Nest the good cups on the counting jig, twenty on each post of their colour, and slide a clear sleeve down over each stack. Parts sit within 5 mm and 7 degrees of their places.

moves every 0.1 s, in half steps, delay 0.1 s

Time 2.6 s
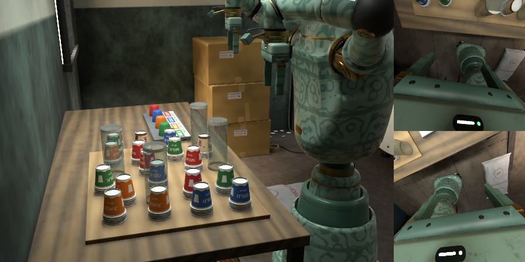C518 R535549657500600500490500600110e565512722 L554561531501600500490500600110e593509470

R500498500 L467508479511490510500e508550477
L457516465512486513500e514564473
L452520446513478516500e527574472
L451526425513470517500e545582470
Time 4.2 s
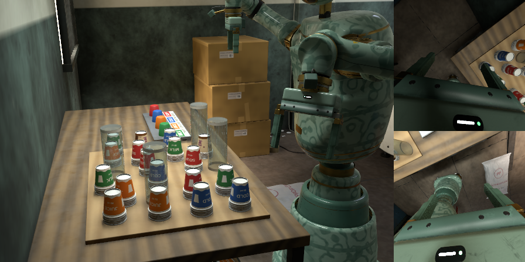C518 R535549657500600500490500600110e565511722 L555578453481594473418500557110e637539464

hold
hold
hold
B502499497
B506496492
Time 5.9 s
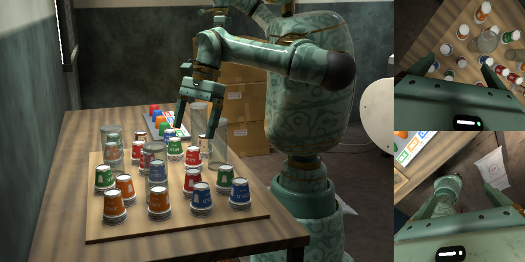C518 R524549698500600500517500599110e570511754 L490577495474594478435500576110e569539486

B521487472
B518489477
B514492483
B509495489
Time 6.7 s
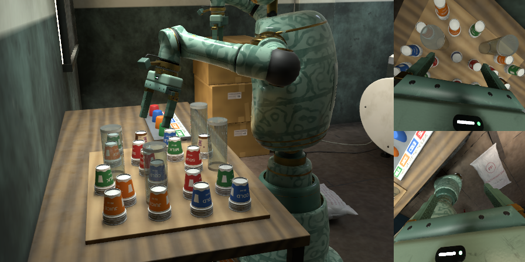C518 R523549713500600500526500597110e573511763 L471577514472594480442500582110e551539496

hold
hold
E501500
E514495
E540485
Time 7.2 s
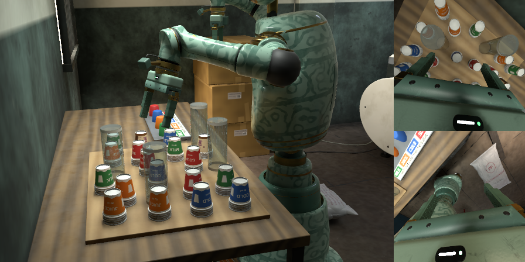C518 R523549713500600501526499597110e573511763 L471577514472594480442500582110e551539496

E568474
E583469
E574473
hold
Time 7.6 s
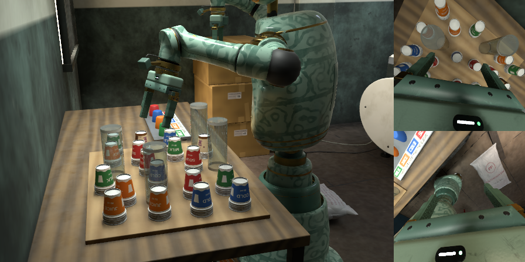C518 R523549713500600501526499597110e573511763 L471577514472594480442500582110e551539496

hold
hold
hold
hold
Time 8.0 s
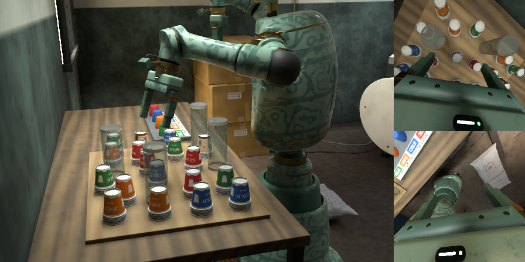C518 R523549713500600501526499597110e573511763 L471577514472594480442500582110e551539496

hold
hold
L500524500500500500460
L503550499500500500460
L503574497500500500473
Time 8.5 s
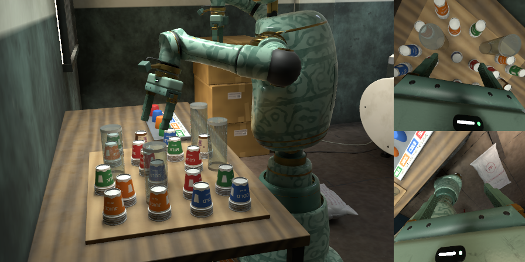C518 R523549713500600500526499597110e573511763 L471583514473594480442500582070e552539496

L503586497
L503578499499500502500e504510500
L502562501
L502538501
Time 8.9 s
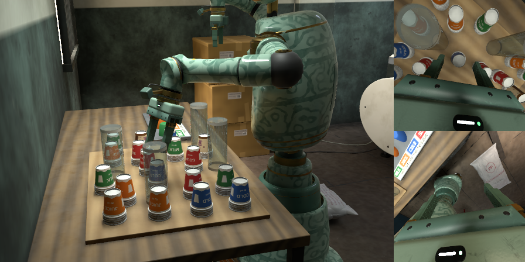C518 R523549713500600500526500597110e573511763 L471599514472594480442500581069e552540496

L502520501
hold
hold
hold
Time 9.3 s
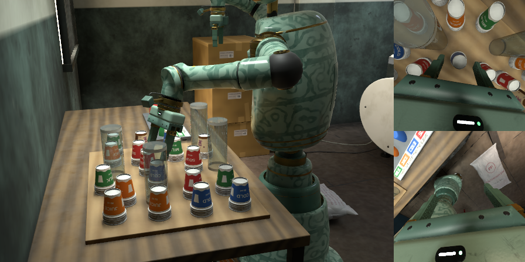C518 R523549713500600501526499597110e573511763 L471602514472594480442500581069e552540496

hold
L497518501
L497544503
L497574503
L500592500
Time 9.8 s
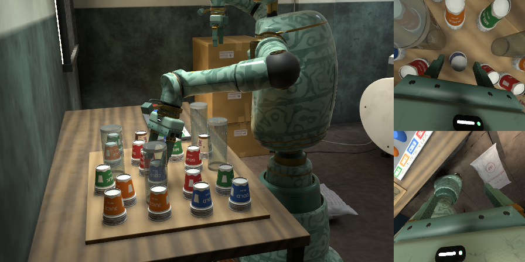C518 R523549713500600501526499597110e573511763 L471611514472594480442500581069e549540496

L502576501
L502544501
L502516501
L502504501
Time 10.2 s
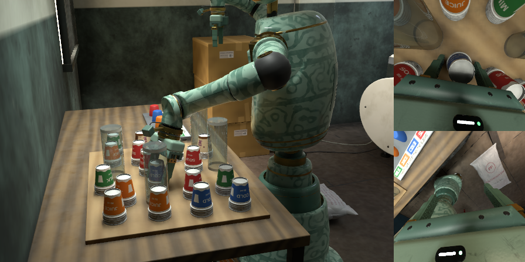C518 R523549713500600501526499597110e573511763 L471622514472594480442500581069e545541497

hold
L500498500500500500485
L500498500
Le503508499
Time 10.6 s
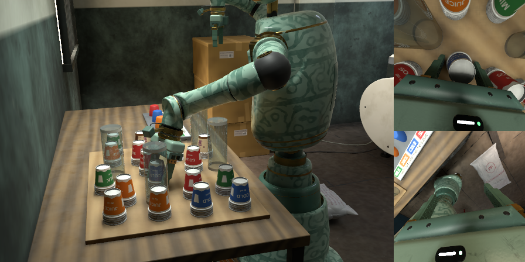C518 R523549713500600501526499597110e573511763 L471622514472594480442500581056e545541497

hold
hold
hold
L499472502
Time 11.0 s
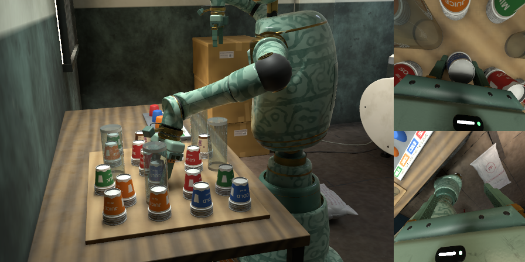C518 R523549713500600501526499597110e573511763 L471622514472594480442500581056e546542497

L500444506500502500500
L500420517500506500500
L497406533500510500500
L493408555500518500500
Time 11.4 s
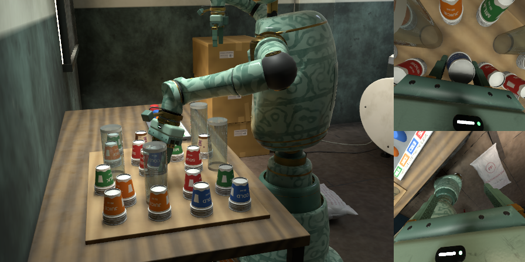C518 R523549713500600501526499597110e573511763 L470606518471594482445500584056e549540496

L491420576500524500500
L488440594501530498500
L486458609501534498500
L486476615500536500500
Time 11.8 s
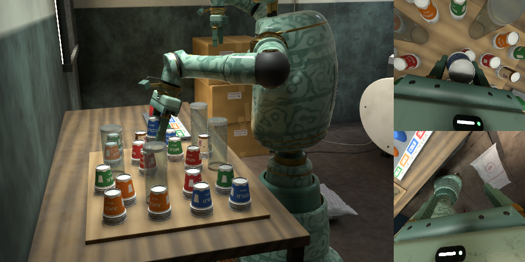C518 R523549713500600501526499597110e573511763 L468593537468594488465500594056e541540497

L487488618500536500500
L489498618500538500500
L489504618502538501500
L489506617502538501500e412498542
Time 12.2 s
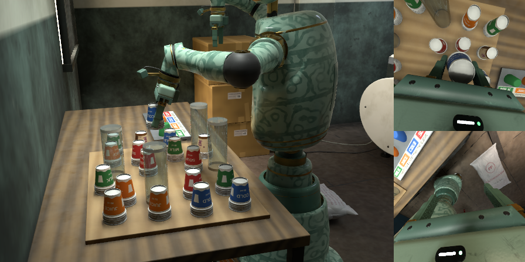C518 R523549713500600501526499597110e573511763 L465592562466594497492500600056e523541503

L489506617500538500500e411496548
L489504618500538500500
L490508619503536499500
L489506617502536501500
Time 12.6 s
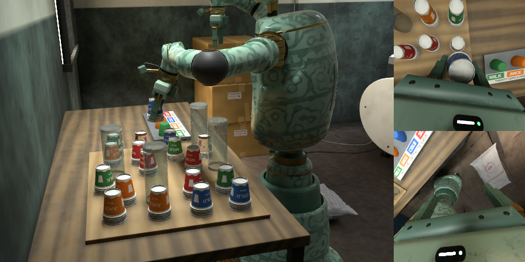C518 R523549713500600501526499597110e573511763 L463594587467594506519500598056e504541515

L489506617502538501500
L491506617502538501500
L491506617502538501500
L492506615502538501500
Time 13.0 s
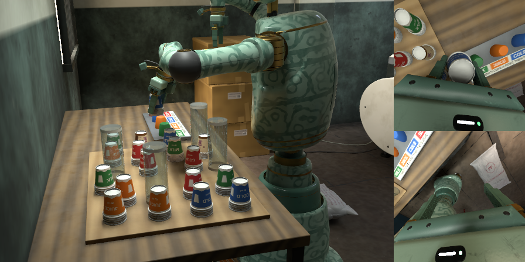C518 R523549713500600501526499597110e573511763 L461595612470594515546500589056e489543533

L492504615502538501500
L490504615502536501500
L490506615502536501500
L490508615502538501500
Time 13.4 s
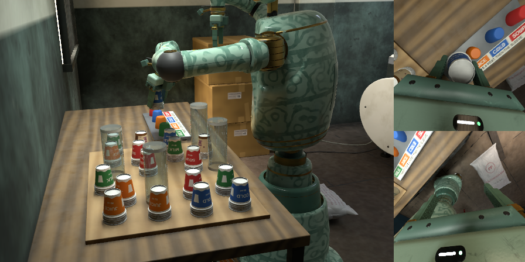C518 R523549713500600501526499597110e573511763 L459596637475594523568500573056e480546553

L490508615502538501500
L492510611502536501500
L494512605502534501500
L493516586501528503500
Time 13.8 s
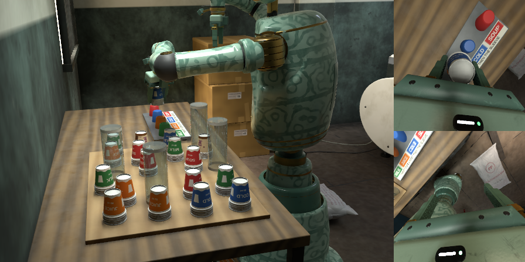C518 R523549713500600501526499597110e573511763 L457599661483594529586500552056e477550574

L494520562501520503500
L495516533502510501500
L496510509502504501500
L498506499
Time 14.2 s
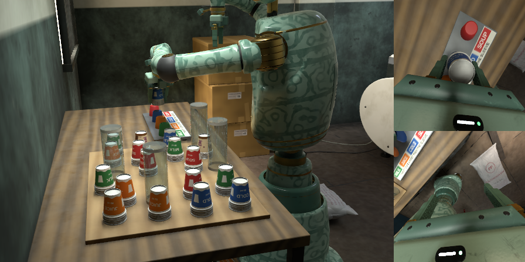C518 R523549713500600501526499597110e573511763 L457602670486594531590500543056e478553582

L499502497
hold
hold
L497514497
L495530496
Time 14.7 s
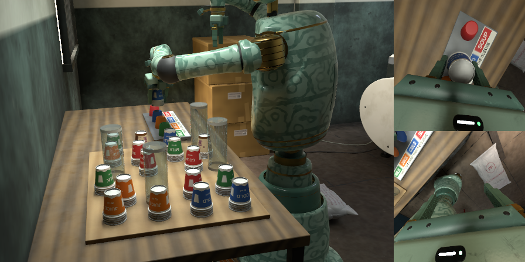C518 R523549713500600500526500597110e573511763 L456603670485594531590500543056e478554582

L497550497
L498562499
L501560498
L503546499
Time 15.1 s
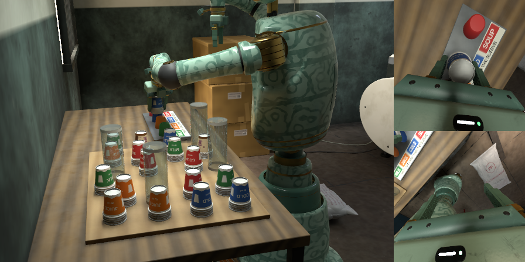C518 R523549713500600500526500597110e573511763 L456614670485594531590500543056e480561582

L503528499
L501514498500500500514
L500504500
hold
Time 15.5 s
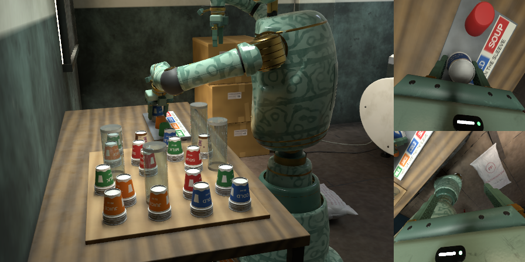C518 R523549713500600500526500597110e573511763 L456620669486594531590500543070e481563582

hold
hold
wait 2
L501472498
L501444492
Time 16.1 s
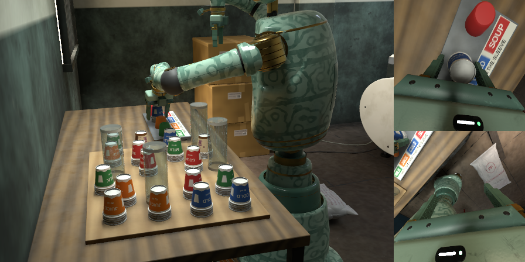C518 R523549713500600500526500597110e573511763 L456618669485594531590500543070e480562582

L502422479500498500500
L504414463
L507422440500496500500
L509440419
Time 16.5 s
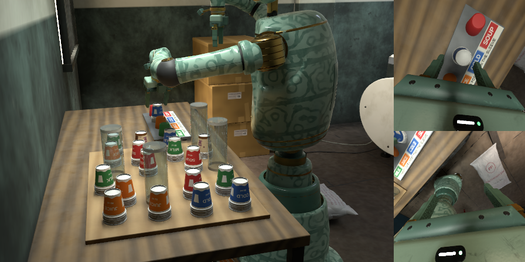C518 R523549713500600500526500597110e573511763 L456601661484594531590500545070e478553573

L511464403498496499500
L512480391499494497500
L512486386499494497500
L512486386498494499500
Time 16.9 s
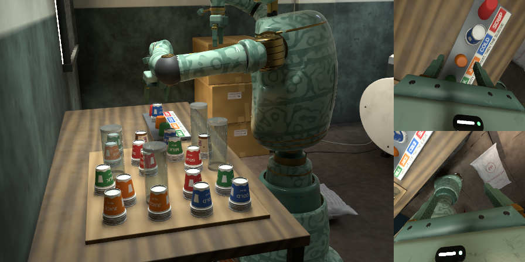C518 R523549713500600500526500597110e573511763 L459595639483594531588500548070e481549552

L512488386498494499500
L514488387499494497500
L514488387499494497500
L512488386498494499500
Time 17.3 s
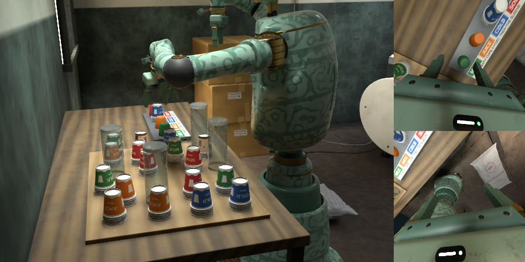C518 R523549713500600500526500597110e573511763 L461592615482594530586500552070e491547530

L513488384498494499500
L513488384498494499500
L513488384500494500500
L514490385
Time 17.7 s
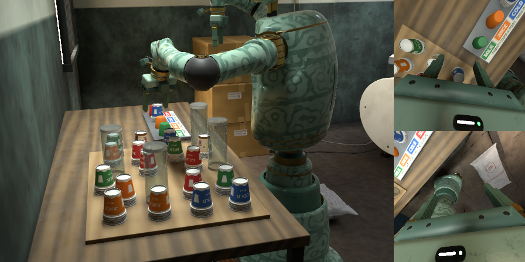C518 R523549713500600500526500597110e573511763 L464590591480594529583501556070e508544512

L514488385499494497500
L512488386499494497500
L512488386498494499500
L513488384498494499500
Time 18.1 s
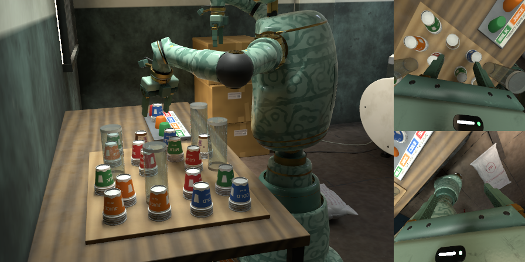C518 R523549713500600500526500597110e573511763 L466587567480594528581500559070e528540501

L513488384498494499500e583488476
L514488387498494499500e576492483
L514486387498494499500e569492489
L514486387500494500500e559494494
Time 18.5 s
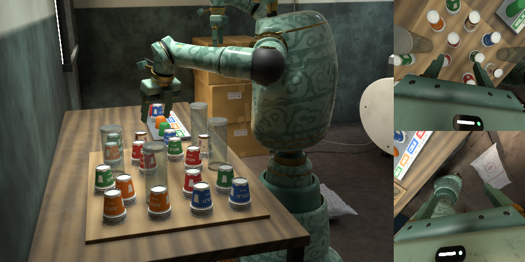C518 R523549713500600500526500597110e573511763 L469585543479594527578500562070e545537497

L514488387500494500500
L514488387498494499500
L514488387498494499500
L513486389498494499500e522500500
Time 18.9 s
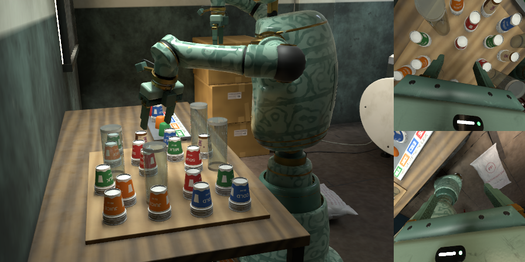C518 R523549713500600500526500597110e573511763 L471582518477594526576500565070e555536496

L513488389498494499500e511504500
L513488389498492499500e506504500
L512490391498492499500
L513496393498494499500
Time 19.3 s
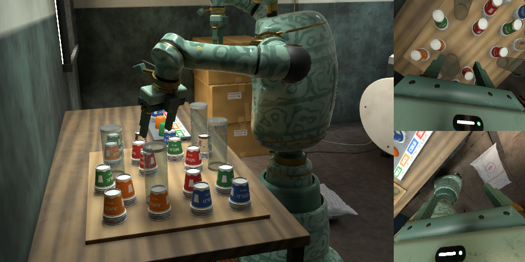C518 R523549713500600500526500597110e573511763 L474579494476594525572500569070e556537496

L512516406498496499500
L508538421498496499500
L504566441498496499500
L503584460
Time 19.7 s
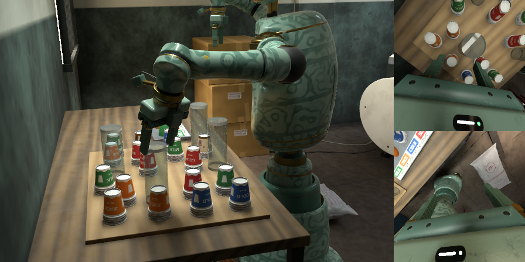C518 R523549713500600500526500597110e573511763 L476587477476594525571499571070e553538496

L503582477497498501500e494518500
L501566492e498518499
L501540498
L500520500
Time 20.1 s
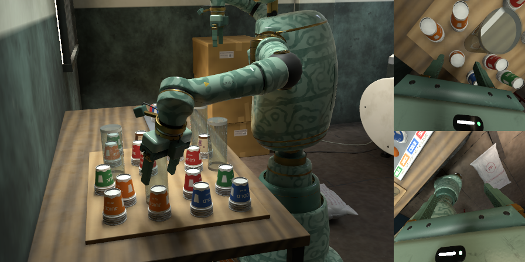C518 R523549713500600501526499597110e573511763 L476601474475594525570500571070e552541496

hold
hold
hold
hold
hold
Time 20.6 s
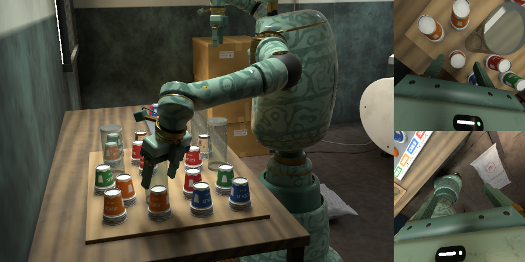C518 R523549713500600501526499597110e573511763 L476602474475594524570500571070e552541496

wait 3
L497518501
L495542502498500499500
L496574500
L500592500
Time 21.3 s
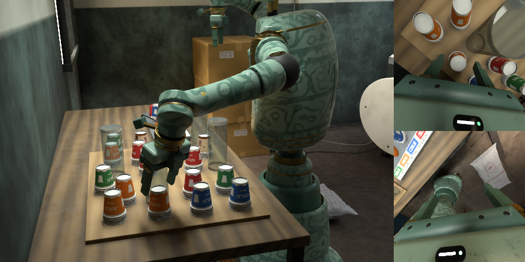C518 R523549713500600500526500597110e573511763 L475611475476594524570500571070e549542496

L503570499
L501536498
L501512498
hold
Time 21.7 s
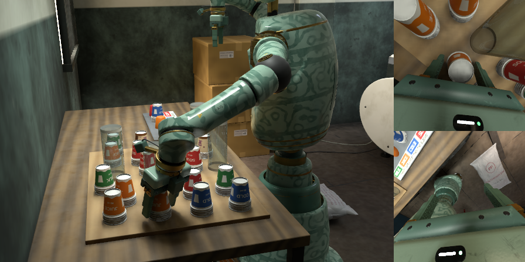C518 R523549713500600500526500597110e573511763 L475622474476594524570500572070e545543497

hold
L502498501500500500484
hold
L500500500
L500500500
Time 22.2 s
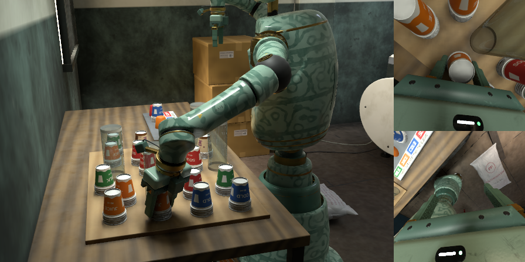C518 R523549713500600501526499597110e573511763 L475621474476594524570500572055e545543497

hold
hold
L500472500
L500444500
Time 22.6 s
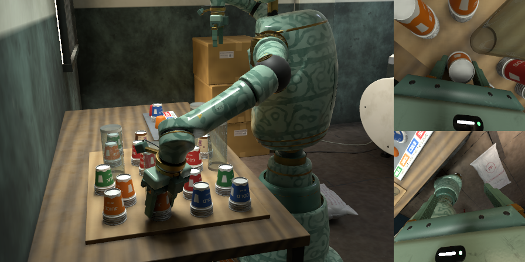C518 R523549713500600501526499597110e573511763 L475619474476594524570500571055e546543497

L501420503
L500404504
L500392506
L501390509e515492500
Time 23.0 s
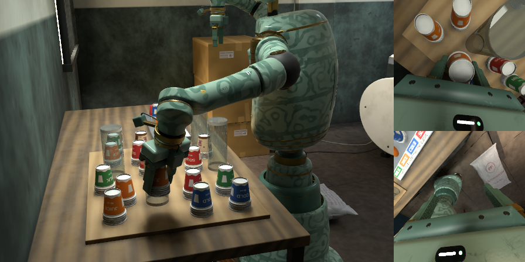C518 R523549713500600501526499597110e573511763 L475600475475594523570501571055e552539496

L500392511503500499500
L498398514503502499500
L497416523
L496440531502504501500
